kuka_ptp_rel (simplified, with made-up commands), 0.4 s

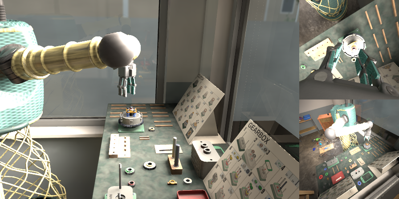R joints 120 63 63 129 -80 -82 -45, 561 -269 213, -1 0 -100, 96 30 -1, 50. Torso joints 694. Base. Camera -70 -1436 640, 52 79 -33, 84 -54 3

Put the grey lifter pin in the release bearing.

PTP_REL {A1 3.58, A2 3.26, A3 2.80, A4 1.86, A5 3.92, A6 -4.96, A7 -0.64}
